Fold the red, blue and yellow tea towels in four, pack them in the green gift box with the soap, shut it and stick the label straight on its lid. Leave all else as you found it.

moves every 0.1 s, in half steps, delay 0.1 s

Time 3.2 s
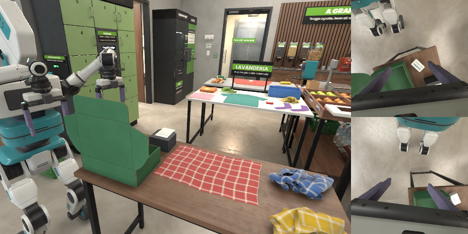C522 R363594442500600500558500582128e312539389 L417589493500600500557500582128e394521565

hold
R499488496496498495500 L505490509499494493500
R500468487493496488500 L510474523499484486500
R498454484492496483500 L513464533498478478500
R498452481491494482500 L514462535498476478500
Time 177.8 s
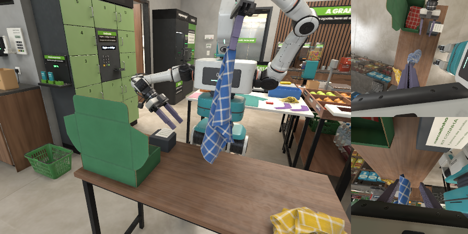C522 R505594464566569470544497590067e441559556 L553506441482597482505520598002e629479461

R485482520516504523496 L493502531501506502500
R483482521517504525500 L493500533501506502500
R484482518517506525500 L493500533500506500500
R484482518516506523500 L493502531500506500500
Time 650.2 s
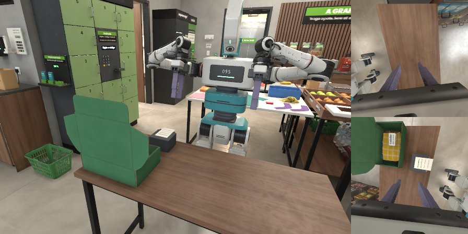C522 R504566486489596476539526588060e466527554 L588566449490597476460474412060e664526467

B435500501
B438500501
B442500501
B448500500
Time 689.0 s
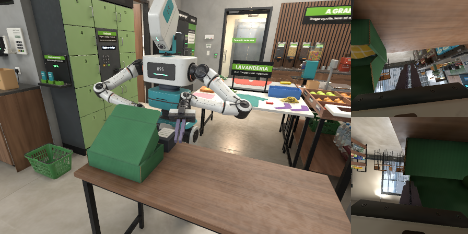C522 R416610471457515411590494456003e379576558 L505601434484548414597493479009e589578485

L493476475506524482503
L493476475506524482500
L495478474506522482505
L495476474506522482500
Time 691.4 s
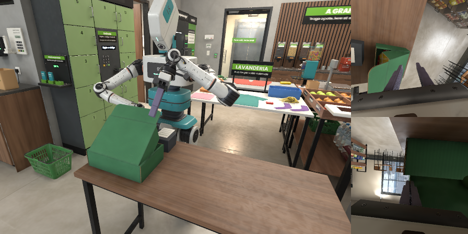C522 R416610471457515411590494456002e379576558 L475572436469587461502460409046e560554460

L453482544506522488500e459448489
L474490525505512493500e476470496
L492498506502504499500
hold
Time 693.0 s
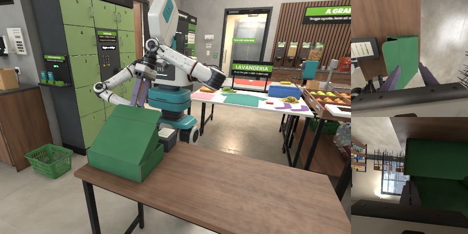C522 R416610471457515411590494456002e379576558 L455568457474594477467469411076e540534458

L472512522505508496500
L477518513504506499500
L477518510503504498500
L487510505502502499500
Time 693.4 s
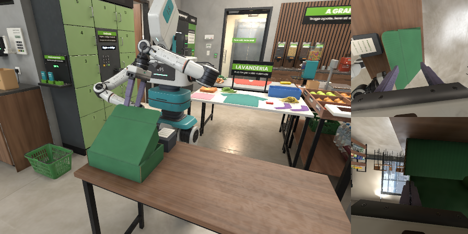C522 R416610471457515411590494456002e379576558 L449571461476595480462472412076e534534458

hold
hold
L500500500
hold
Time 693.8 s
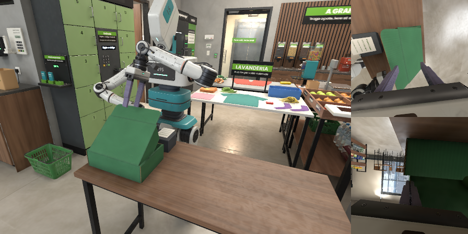C522 R416610471457515411590494456002e379576558 L449571461476595481461472412076e534534458

hold
L501508504
L502516509
L503518510
L504514512
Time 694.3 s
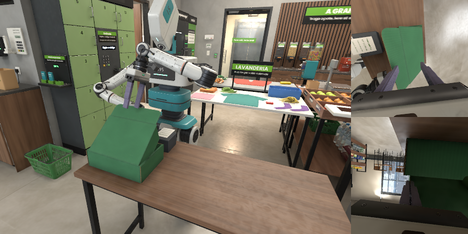C522 R416610471457515411590494456002e379576558 L449574463476595481462472412076e534535458

L504514512
L503516510500500497500
L505516509
L505516509
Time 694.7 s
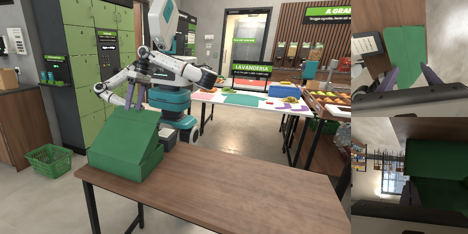C522 R416610471457515411590494456003e379576558 L450577465477595480461472412076e534537458

L503518508
L503520508500500500503
L503522508
R499496498 L502522506500500500503
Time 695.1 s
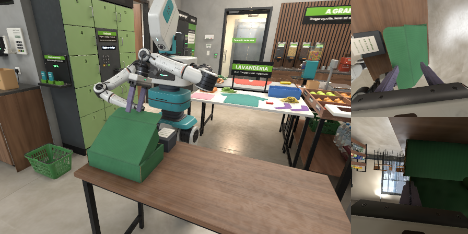C522 R416611471457515411590494456003e379577558 L451580466477595480461472412076e534538458

L502522503500500500503
L501524502
L500524500
L500522500
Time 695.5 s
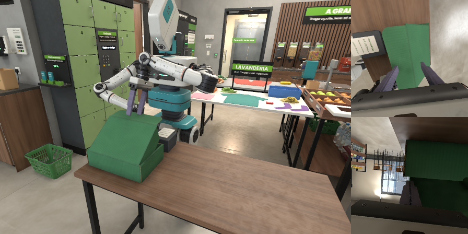C522 R416610471458515411590494456003e379576558 L451584467477595480461472412079e535541458

L500522497
L499524496
L498522494
L498520494
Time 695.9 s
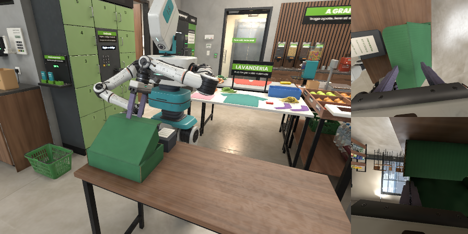C522 R416610471457515411590494456002e379576558 L451588467477595481461473412079e536542458

L497518492
L497518490
L496518488
L496516488
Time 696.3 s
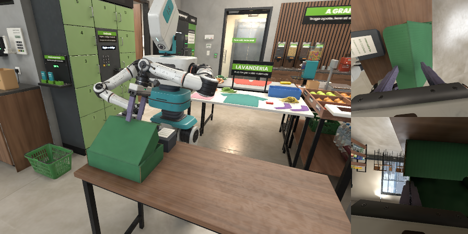C522 R416610471457516411590494456003e379576558 L450591466477595481461473412079e536544458

L498512491
hold
hold
hold
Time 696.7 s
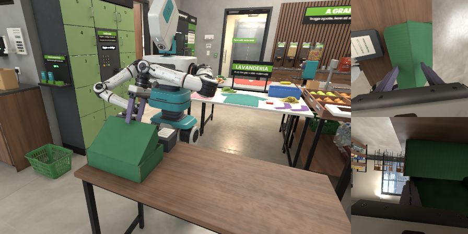C522 R416610471457516411590495456002e379576558 L450592465477595481461473412079e536545458

L498512491
L496520488500498503497
L495518487
L496514488498500501496
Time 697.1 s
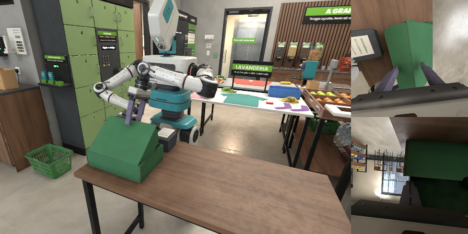C522 R416610471457516411589494456002e379576558 L449595464476595481462473412079e536546458

L497512490
L497510490498500501497
L497510490
L495510491498498501496
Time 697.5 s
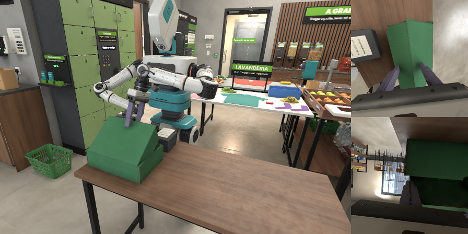C522 R416610471457516411589495455003e379576558 L449596462476595481461473412072e536547458

L495508491
L495510491
L497510492498500501500
hold
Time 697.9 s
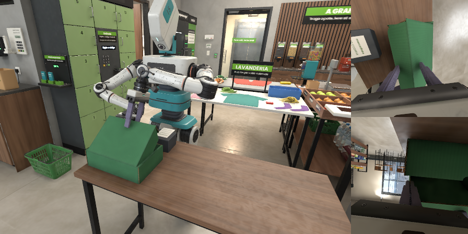C522 R416610471456516411589495455003e379576557 L449597462476595481462473412070e536547458

L498508494
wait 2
R502498503499498498510
R501498502499498498515
R500498503
R498500504499498498515
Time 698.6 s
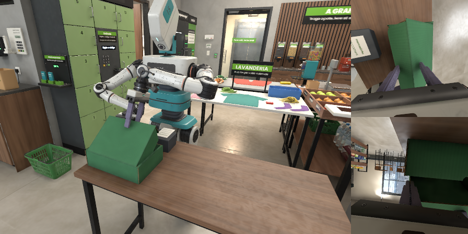C522 R415611471456516412589495455015e379576558 L449597461476595480462472412070e536547458

R501506504
R501510504
R499508506
hold
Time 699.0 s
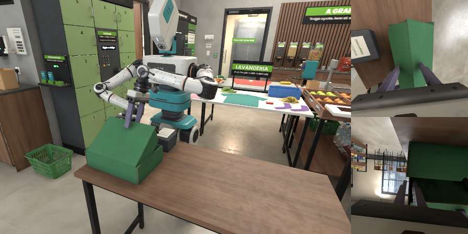C522 R416611472457515411590494456020e379577559 L448597461476595480462472412070e536548458

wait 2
R499502498
hold
R500500500 L500500500
hold
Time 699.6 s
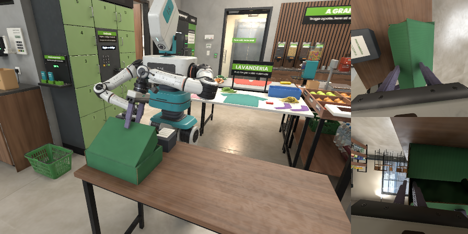C522 R415612472457515411589494456020e378577559 L448598461476595480462472412069e536548458

hold
hold
hold
R501500504 L498502494503500498505
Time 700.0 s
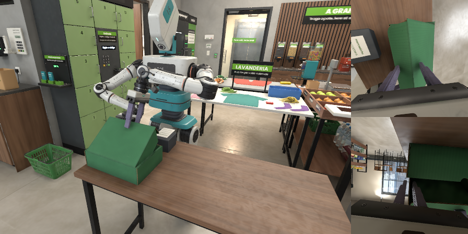C522 R415612472457515411589494456020e378577559 L449597461476595481462472412069e536548458

R504500512 L497502492506500498510
R505502513 L495502494507500499500
R505500513 L497504492507500499509
R504500515 L497504492509500498500
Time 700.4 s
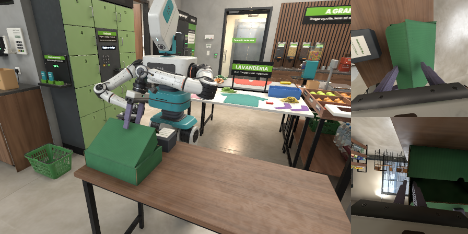C522 R416612475457515411590494456020e378578560 L448597460477596485461477411084e536548458

R504500515 L497502492508500497505
R504500512 L497502492508500497500
R504500515 L497504492509500498505
R504500515 L497504492509500498500
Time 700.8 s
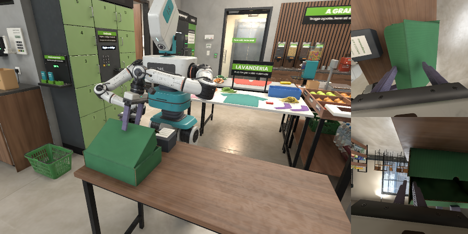C522 R417611477457515411590494456020e378579561 L448598459480597491461483409089e534548458

R504500515 L497504492509500498504
R505500516e502500499 L496504495509502498500
R502500516 L495506494509500498505
R490500516 L497506492509500498500
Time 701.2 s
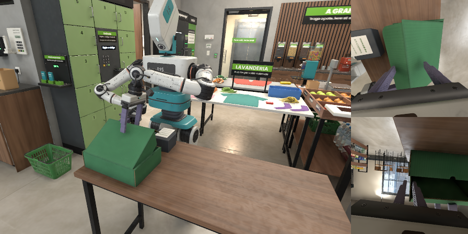C522 R418611481457515411589494456020e378579562 L447598458482598499460491409099e533549458

R475502520 L498506494509500498504
R470502521 L498506494508500497500
R470500521 L496506495508500497505
R468500520e478482527 L497506492509500498500
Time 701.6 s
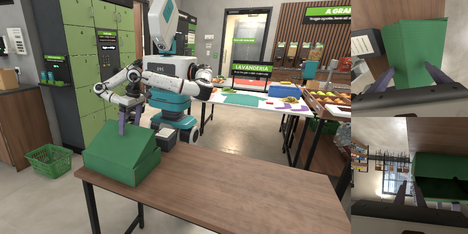C522 R414612485457515411590494456020e375578566 L447599457484598506460499408108e530549459

R468500520e477478528 L497506492510500497505
R466494519504496499500e472468539 L498508494510498497500
R465488517508492497500e465452550 L496508495509498498504
R467484516508492497500 L496506495509500498500
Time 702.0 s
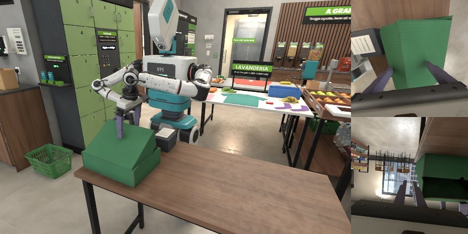C522 R407611490458517411590495457020e369572574 L446601456487598515460508409118e527550459

R467482516508492497500 L496506495509500498500
R467484516509490498500 L499504496504500499500
R470486516509492498500 L500504497502500499500
R482490509
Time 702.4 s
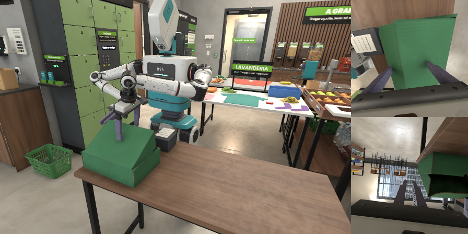C522 R399607494466524409593495464020e362559591 L445602455488597521460514409123e525550460

R494496502502498499500
hold
hold
hold
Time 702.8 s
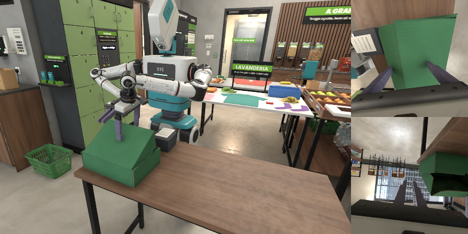C522 R397606495467526409593495465020e362558593 L445602455488597521460515409123e525550460

hold
L502506499496500501500
L502510499494500502495
L502510499492500503500
L500510497491498505491
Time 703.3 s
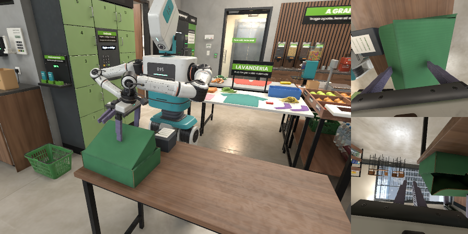C522 R397606495467526409593495465020e362558593 L446603455487597518460512409123e526551460

L499508496491500505500
L498506497491500502488
L498508497491500502500
L496506495491500505496
